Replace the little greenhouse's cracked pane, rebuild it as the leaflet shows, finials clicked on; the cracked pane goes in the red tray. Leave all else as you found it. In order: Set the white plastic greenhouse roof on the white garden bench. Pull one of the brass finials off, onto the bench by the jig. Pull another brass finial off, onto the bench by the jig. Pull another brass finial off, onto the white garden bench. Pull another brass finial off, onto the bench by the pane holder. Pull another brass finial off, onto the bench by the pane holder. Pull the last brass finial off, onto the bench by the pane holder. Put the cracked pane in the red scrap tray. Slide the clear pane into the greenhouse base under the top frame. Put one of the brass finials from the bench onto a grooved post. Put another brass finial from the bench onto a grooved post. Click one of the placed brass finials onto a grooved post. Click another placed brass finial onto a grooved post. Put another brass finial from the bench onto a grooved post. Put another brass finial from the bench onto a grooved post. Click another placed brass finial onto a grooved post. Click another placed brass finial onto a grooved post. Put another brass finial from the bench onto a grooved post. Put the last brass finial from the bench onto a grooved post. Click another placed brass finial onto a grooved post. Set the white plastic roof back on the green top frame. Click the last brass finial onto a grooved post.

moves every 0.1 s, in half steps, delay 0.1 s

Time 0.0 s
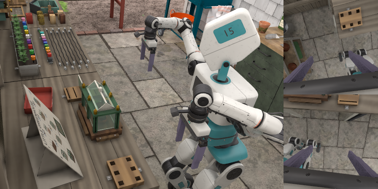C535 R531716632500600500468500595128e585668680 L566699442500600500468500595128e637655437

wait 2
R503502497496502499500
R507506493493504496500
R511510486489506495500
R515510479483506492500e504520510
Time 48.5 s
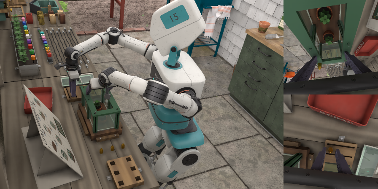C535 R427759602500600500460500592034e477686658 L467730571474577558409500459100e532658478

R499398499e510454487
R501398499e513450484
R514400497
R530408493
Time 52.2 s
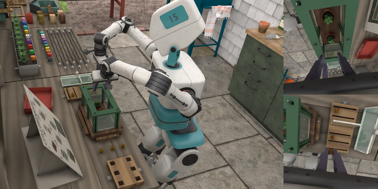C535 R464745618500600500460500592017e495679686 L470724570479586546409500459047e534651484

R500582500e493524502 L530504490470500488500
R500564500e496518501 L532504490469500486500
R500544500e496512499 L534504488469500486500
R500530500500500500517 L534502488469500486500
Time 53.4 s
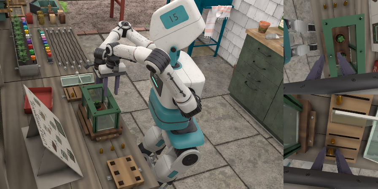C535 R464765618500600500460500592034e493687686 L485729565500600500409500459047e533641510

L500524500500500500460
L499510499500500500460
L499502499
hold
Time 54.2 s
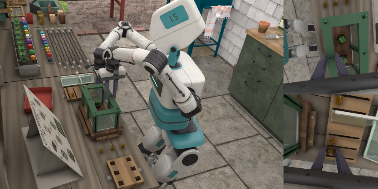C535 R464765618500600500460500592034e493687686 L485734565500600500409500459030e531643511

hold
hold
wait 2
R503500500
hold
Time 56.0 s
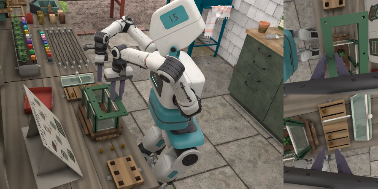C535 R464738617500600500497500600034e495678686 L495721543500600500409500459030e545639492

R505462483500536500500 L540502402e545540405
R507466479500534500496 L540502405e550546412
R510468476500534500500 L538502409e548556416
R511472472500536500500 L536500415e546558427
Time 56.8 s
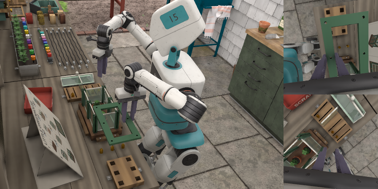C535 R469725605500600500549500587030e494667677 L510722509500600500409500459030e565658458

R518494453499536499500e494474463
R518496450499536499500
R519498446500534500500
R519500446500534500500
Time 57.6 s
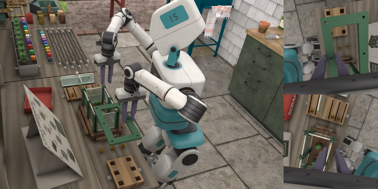C535 R477724583500600500587500550030e491656658 L510722508500600500409500459030e565658458

R508514474499516501500
R507528484500508500500
R504548493
R500562497
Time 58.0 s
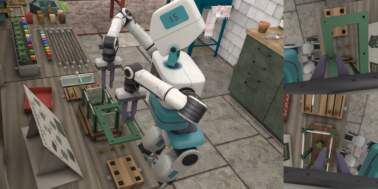C535 R479728578500600501592500540030e491654652 L510722508500600500409500459030e565658458

R499556499
R500540500499500501470
R501522501
R500510500
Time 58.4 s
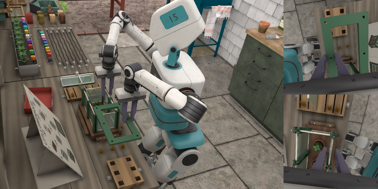C535 R479739578500600500592500540030e488658651 L510722508500600500409500459030e565658458

hold
R500500500
hold
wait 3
R500476500
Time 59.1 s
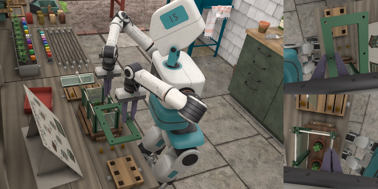C535 R479740578500600500592500540003e488659652 L510722508500600500409500459030e565658458

R500450500e514480503
R500424500e521472501
R500408500e523470500
R500398500e524470495
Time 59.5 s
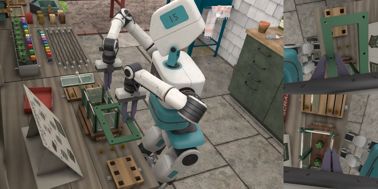C535 R479727578500600500592500540003e491655652 L510722508500600500409500459030e565658458

R500396500e524470493
R499400501e522472488
R492410506e520478488
R475438517500502503500e513488501
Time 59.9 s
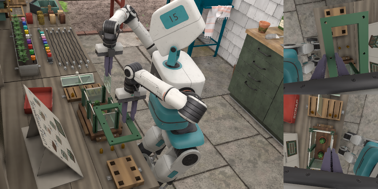C535 R479704578500600500592500540003e496649651 L510722508500600500409500459030e565658458

R455466532499504504500e504500515
R434490548497504509500e499512533
R419504558497504511500e495520543
R413512561497504511500e494522541
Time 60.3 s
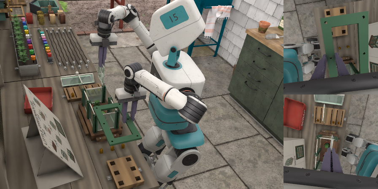C535 R467698586495600498592505538003e497649654 L510722508500600500409500459030e565658458

R412514556497504511500
R409518551497504511500
R404522544496506513500
R401528532497506514500
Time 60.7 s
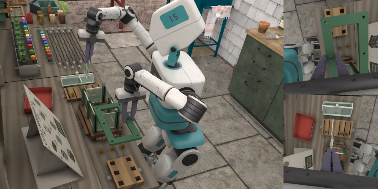C535 R447702598487599496593513535003e495654662 L510722508500600500409500459030e565658458

R403532523497504514500
R401538510497504514500e480520486
R401544499495506514500
R405546486495506514500
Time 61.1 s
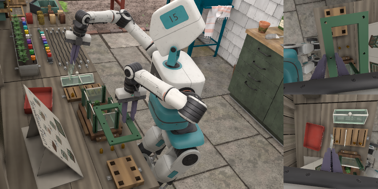C535 R425710602478597494592523530003e490660661 L510722508500600500409500459030e565658458

R408550477496504513500
R410550469497504514500
R413552463497504514500
R413552460496504513500
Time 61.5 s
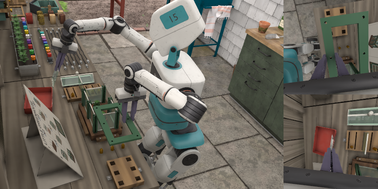C535 R405721597469595492591532526003e483667652 L510722508500600500409500459030e565658458

R413552460496504513500
R417550462496504513500
R425546463495504511500
R440534470496504510500
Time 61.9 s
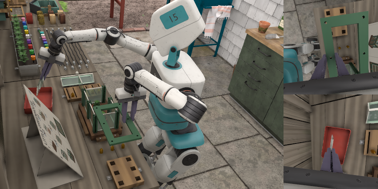C535 R386732589461592491589540523003e477677637 L510722508500600500409500459030e565658458

R460522478499502507500
R480510486
hold
hold
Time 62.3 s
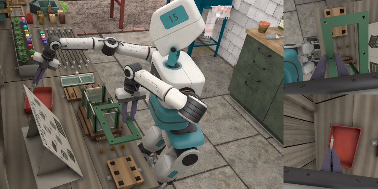C535 R379737586458590490588543521003e476686621 L510722508500600500409500459030e565658458

hold
hold
hold
R501498499
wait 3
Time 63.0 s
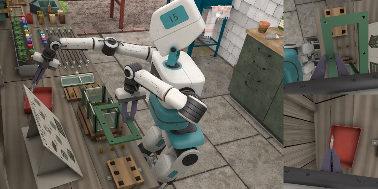C535 R379736585458590490588543521003e476686621 L510722508500600500409500459030e565658458

R500516500
R500532500
R497542500
R497540500
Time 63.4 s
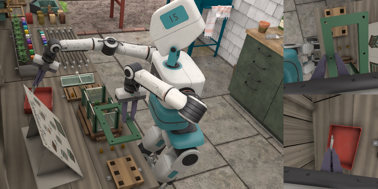C535 R379741585458590490588543521003e476687623 L510722508500600500409500459030e565658458

R499534499
R500528500499500501540
R499518501499500501540
R499508501500498500540
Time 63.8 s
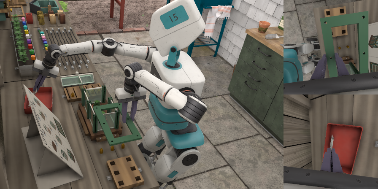C535 R379749585457590490588544521005e475690626 L510722508500600500409500459030e565658458

R500502500500498500528
R501500499500500500500
hold
hold
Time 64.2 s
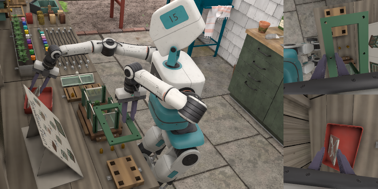C535 R379749585457590489587544521044e475690626 L510722508500600500409500459030e565658458

hold
hold
R509508503
R518518504
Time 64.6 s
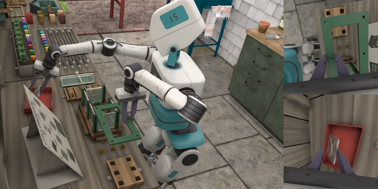C535 R379749585457590489587544521044e475690626 L510722508500600500409500459030e565658458

R521524507
R521524507e500486534
R523522505
R523520505
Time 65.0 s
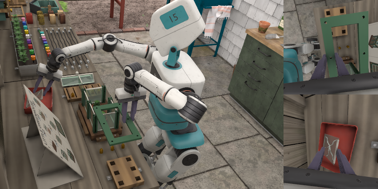C535 R384754587457590490587544521044e474688635 L510722508500600500409500459030e565658458

R523516505
R526510505
R530496507
R534476508
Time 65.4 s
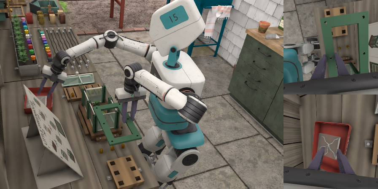C535 R389757588457590490587544521044e475685642 L510722508500600500409500459030e565658458

R534456511503498494500
R536442512504496487500
R544430515504494482500
R557424527508492477500
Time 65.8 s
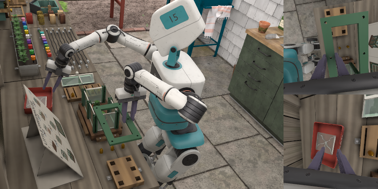C535 R397747590463592490589538524044e477679647 L510722508500600500409500459030e565658458

R574442541508490474500
R588470553508490474500
R596492559508490474500
R597502561507490476500e526486562
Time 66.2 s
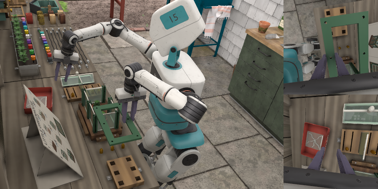C535 R414736600480598494592521532044e481672654 L510722508500600500409500459030e565659458

R594506561508492477500
R587506557508492477500
R569506544505494483500
R546504530504496487500
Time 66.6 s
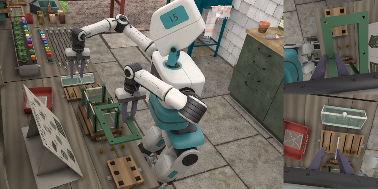C535 R433737613496600499592505539044e487670668 L510722508500600500409500459030e565658458

R524504515
L499500499
hold
R500500500
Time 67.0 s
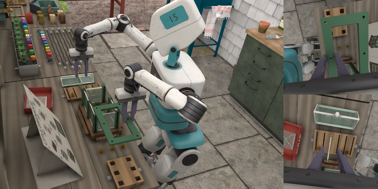C535 R438737616499600500592500540044e489671672 L510722508500600500409500459030e565658458

R500504500500500500494
R500520500
R499538501
R499540501
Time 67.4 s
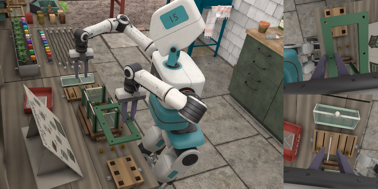C535 R438740616499600500592501540038e488672672 L510722508500600500409500459030e565658458

R501534501499500499462
R500520500
R500510500
hold
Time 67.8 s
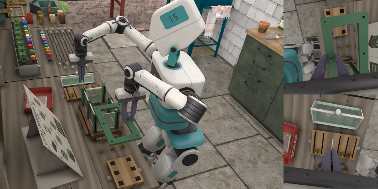C535 R438746616500600500592500540003e487675673 L510722508500600500409500459030e565658458

hold
R500482500
R500458500e504480493
R501432499e508468489
R501416499
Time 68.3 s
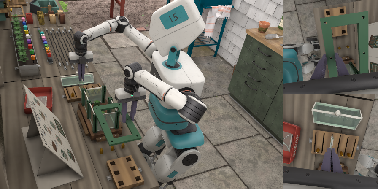C535 R437742616500600499592500540003e488673672 L510722508500600500409500459030e565658458

R500404500
R500398500
R504398496
R511400489e511458469
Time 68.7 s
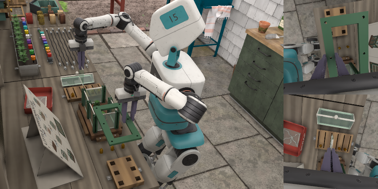C535 R438721616500600499592500540003e490666669 L510722508500600500409500459030e565658458

R529414473503500500500e514456469
R549432455e515462473
R563460441e514472480
R571482433e513478484
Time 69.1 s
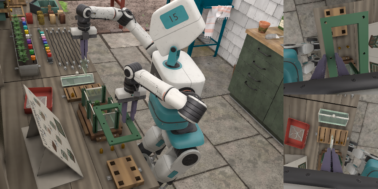C535 R444702610500600500592500540003e493657663 L510722508500600500409500459030e565658458

R574496430e510480484
R575500428e510480481
R575502428e510480476
R575502428e509480470
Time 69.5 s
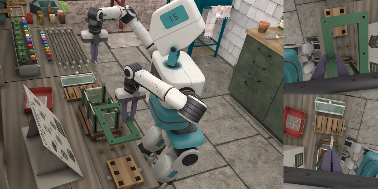C535 R460700595500600501592500540003e496652659 L510722508500600500409500459030e565658458

R570502434e509480467
R561504443e507484470
R543516458e501492482
R524532478e497502494
